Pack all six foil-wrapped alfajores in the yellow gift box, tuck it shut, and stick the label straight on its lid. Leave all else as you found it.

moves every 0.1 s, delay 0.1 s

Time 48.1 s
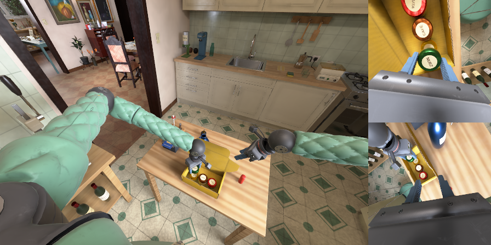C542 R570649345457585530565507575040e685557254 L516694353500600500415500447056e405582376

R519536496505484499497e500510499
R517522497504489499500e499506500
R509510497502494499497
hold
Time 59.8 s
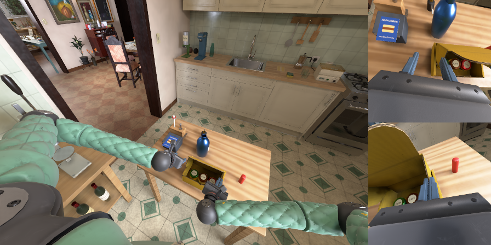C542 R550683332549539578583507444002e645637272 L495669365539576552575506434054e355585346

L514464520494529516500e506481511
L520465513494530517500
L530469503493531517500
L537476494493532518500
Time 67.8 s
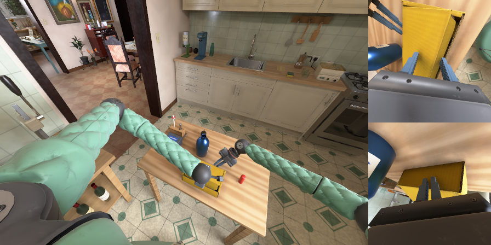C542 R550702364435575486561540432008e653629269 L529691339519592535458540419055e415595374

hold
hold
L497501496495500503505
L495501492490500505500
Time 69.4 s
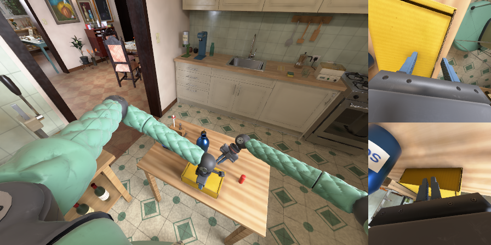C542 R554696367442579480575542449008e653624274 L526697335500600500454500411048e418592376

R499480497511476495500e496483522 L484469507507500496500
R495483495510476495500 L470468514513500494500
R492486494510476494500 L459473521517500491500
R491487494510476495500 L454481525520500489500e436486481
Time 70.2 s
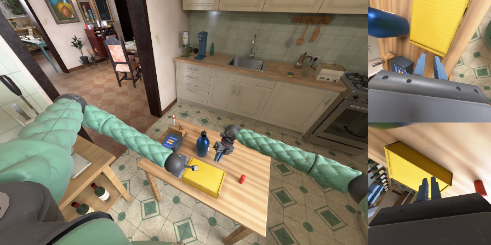C542 R549685363474594477590532530008e652613287 L494684357529580553463560429021e373585360

R490493494510476495500e491488518 L463509534526500487500e454513464
R490493495511476495500 L464511535526501487500e463514465
R489494495511476495500 L464514537526500487500e470515469
R487494495510476495500 L464515538526500487500e479516475
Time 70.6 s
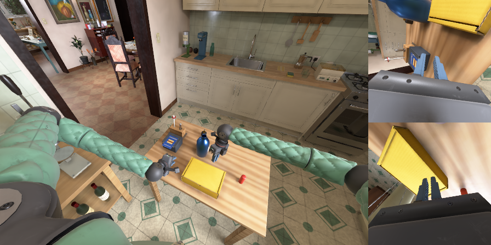C542 R544683361489598486574518564008e650608293 L479689373541548577478588457021e355590345

R485493495510476495500 L467515538524501488500e488516482
R484492496510477495500 L470514538521501489500e497516490
R484491495509480495500 L476513536517500491500
R487489496507484497500 L484511531513500494500
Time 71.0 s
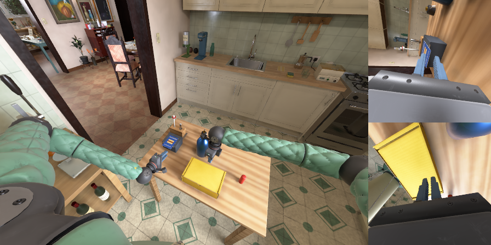C542 R538680360498600496553504584008e647603299 L469694387547521586490598481021e351595339

R493492497504491498500 L491507526509500496500
L497504520506500497500
L501501511
hold
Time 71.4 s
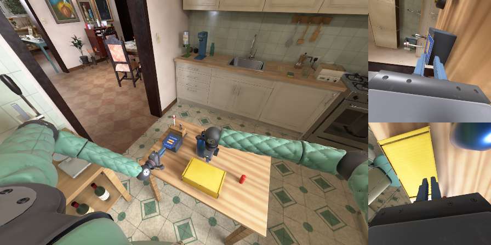C542 R536679359500600500546500589008e646602300 L466697396548510587495599491021e354599339

hold
hold
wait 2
R502499498 L502499499
R503499498 L503498498
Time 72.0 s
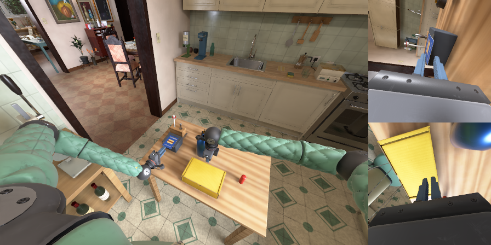C542 R536679359500600500547500588008e646602300 L466697396548511587495599491021e354599339

L502498498
hold
hold
L504499507500500500492e510502508
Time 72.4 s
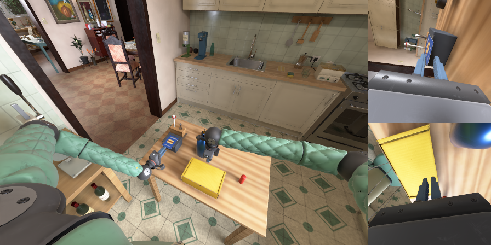C542 R537679359500600500547500588008e646602300 L467697396548511587495599490021e354599339

L508500515e514502512
L510500517
L508501513
L505499507
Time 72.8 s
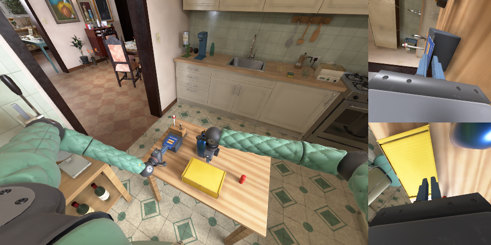C542 R536679359500600500547500588008e646602300 L470698402548511587495599490013e358600342

hold
hold
L500498498501500500487
hold
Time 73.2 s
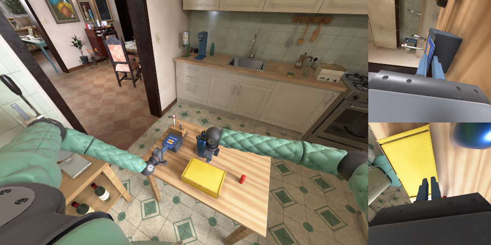C542 R537679359500600500547500588008e646602300 L470698403548510587495599491003e358600343

hold
hold
L501500499
L501496499
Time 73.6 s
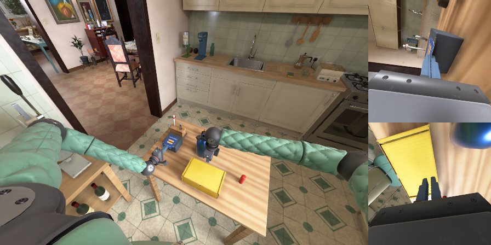C542 R537679360500600500547500588008e646602301 L470697403548509587496600492000e358600343

L500490498
L500481498
L500475497
L501470498e493485500
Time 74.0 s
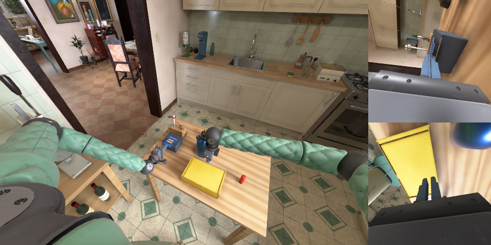C543 R536679359500600500547500588008e646602300 L470691402548510587495599491000e355597341

L501468498e492483500
L504468496e493486499
L507473491e495491499
L517480481e504500504
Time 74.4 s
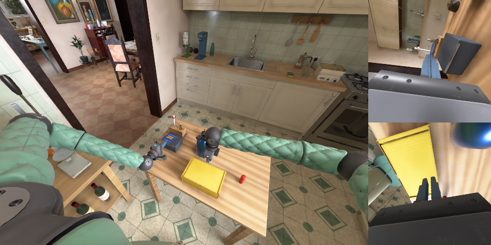C542 R537679359500600500547500588008e646602300 L472678401548510587495599491000e351590340

L526490469500500500500e512510508
L531497464e518517510
L532499463e521520511
L531499463e522521511
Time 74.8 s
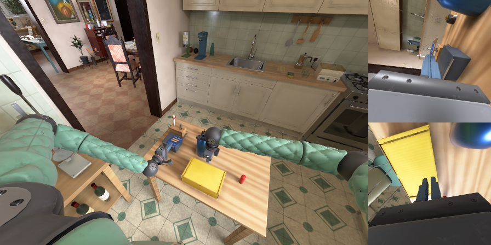C542 R537679359500600500547500588008e646602300 L483676387548511587495599491000e356596343

L531501462e524523511
R500498499 L531501464e527524511
L532502465e529525511
L533503466e531526510
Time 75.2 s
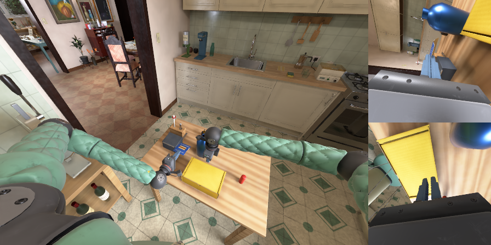C542 R536679359500600500547500588008e646602300 L497677371548511587495599491000e366605347

L533505466e533528508
L534507465e535530507
L534507466e536531505
L532505467e535528504
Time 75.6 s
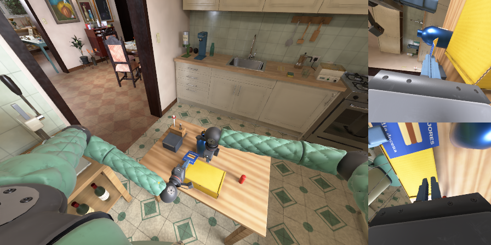C542 R536679359500600500547500588008e645602300 L511680357548510587495599491000e380618350

L531503467e534527502
L528502470e531524500
L524502473e528521499
L518500479e522515499
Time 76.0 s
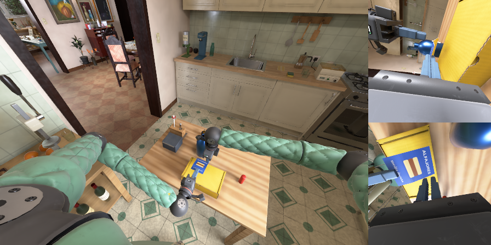C542 R536679360500600500547500588008e645602301 L523682344548510587495599491000e392629349

L515500483500500500500e518513499
L508500490e511506500
hold
hold
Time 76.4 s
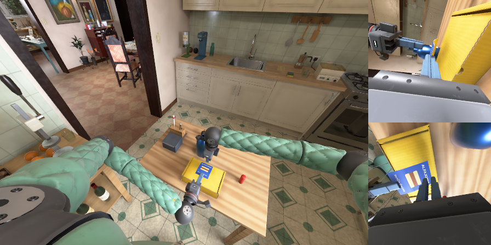C542 R536679360500600500547500588008e645602301 L526683340547510587495599491000e397633349

hold
R500506497 L501507499
R499513494 L502515498500501500500
R499517493500501500500 L501517498
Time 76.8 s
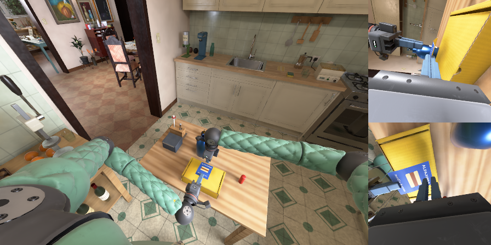C542 R536683358500600500547500588008e645604300 L526687340548510587495599491000e398634348

R500516494 L500515499
R500518496 L500513499e505503500
R500520498 L501511499
R500522499 L501506499
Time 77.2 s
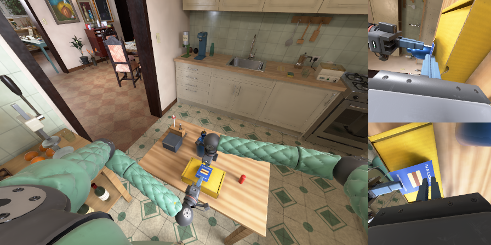C542 R535690357500600500547500588008e643608299 L526692340548510587495599491000e399636347

R501521499
R501516499
R500509499e497503501 L500498498500500500510
R500504498
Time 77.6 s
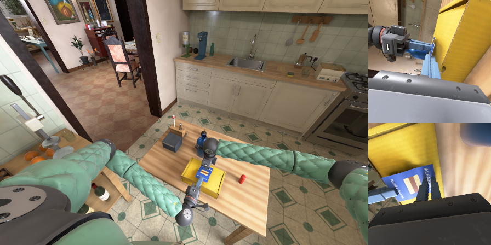C542 R535697357500600500547500588008e642611298 L526693340548511587495599491000e399636347

hold
hold
L500499498
L496498490
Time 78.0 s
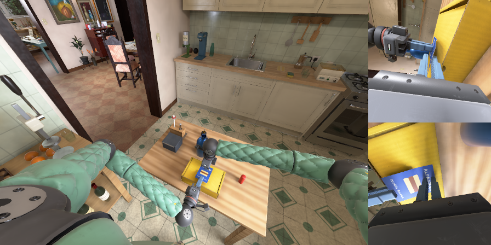C542 R535697358500600500547500588009e642611299 L526693340548511587495599491010e399636347

L490498480
L484501474499500501500e492503494
L481506477497500502500e490500495
L481514489493500504500e486496497
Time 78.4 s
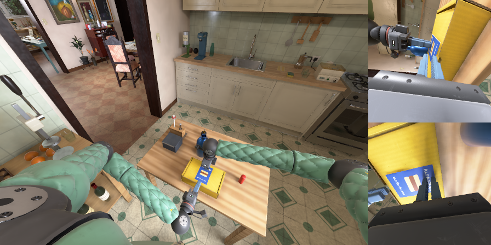C542 R535697358500600500547500588009e642611299 L520694331548513587494599488010e395638344

R500501498 L482521501490499506500e484492499
R497501492 L490517507492499505500e491492502
R493501484 L498510508496499502500
R490502478 L501504505
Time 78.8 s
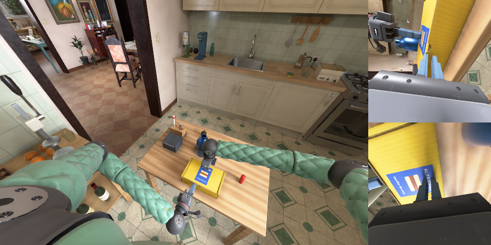C542 R534698355501600500547500588010e642612298 L515701333546525585488597478012e391636343

R490502477 L501501502
R489501477
R489501477
R489501477
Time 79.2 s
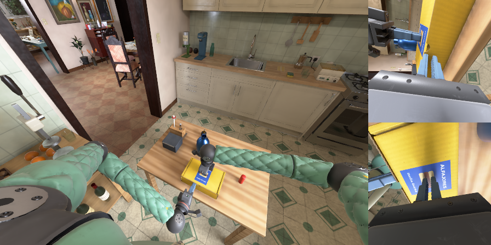C542 R529698345501600501548499588009e642615297 L515702334546525585488597478011e391636343

R489501478499500501500
R490501479e497504500
R492498481499500500540 L501499499
R496488488499500500540 L497496493
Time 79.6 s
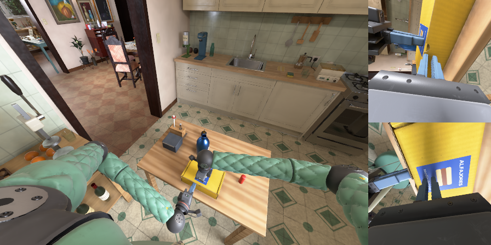C542 R525698338501600500548499588011e641616297 L515702334546525585488597478010e391636343

R504476493500500501540 L493492485499500501540
R519468492500500501540 L491486480499500501540e493498498
R534466487500500500529 L491481479499500500540e493496500
R542467485 L491471481498500501540e489491502
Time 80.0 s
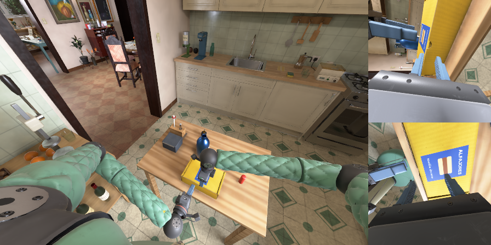C542 R535684334500600501548499588080e649610292 L511695326546527585488596476050e388635342

R545468483 L490462483497500502530e486487503
R544469483 L491457485497500502500e487485504
R542470484 L491458487497500502500e489486504
R535475487 L493466490e492489504
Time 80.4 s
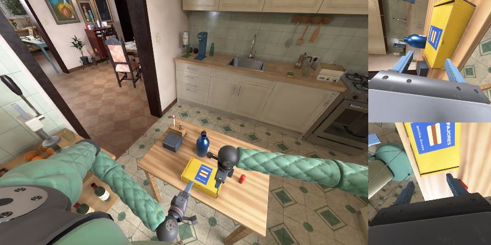C542 R551673328500600501548499588080e665598279 L507680321545533583484594471080e382630343

R525483490 L495477493499500501500e495492503
R514490495 L497488496
hold
hold
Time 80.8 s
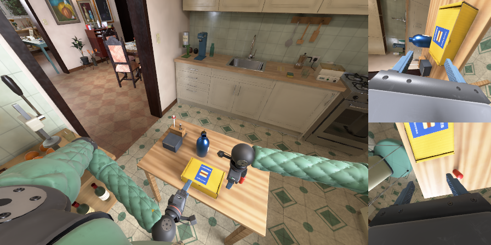C542 R558669326500600500548500588080e670594273 L506674319545534583483594470080e381629344

hold
hold
hold
R499499498
L499499498
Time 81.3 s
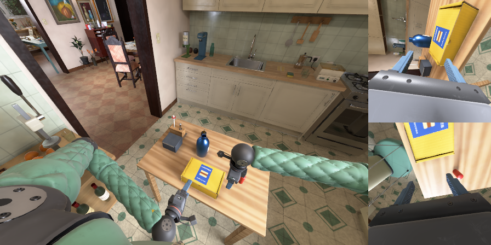C542 R558669325500600500548500588080e670594273 L506674319545534583484594470080e381629343

hold
hold
hold
hold
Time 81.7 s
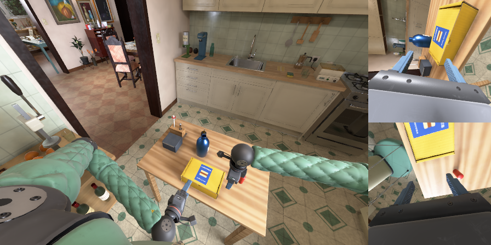C542 R558669325500600500548500588080e670594273 L505674319545534583484594470080e381629343

hold
hold
hold
hold
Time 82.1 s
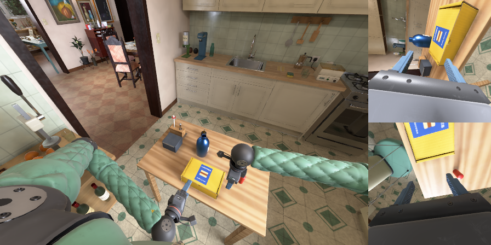C542 R558669325500600500548500588080e670594273 L505674319545534583484594470080e381629343

hold
hold
hold
hold
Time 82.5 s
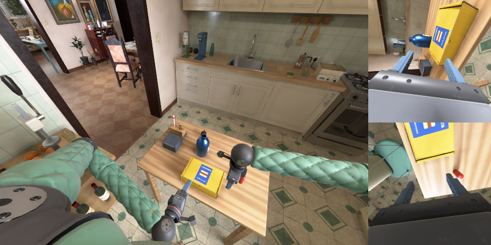C542 R558669325500600500548500588080e670594273 L505674319545534583484594470080e381629343

done
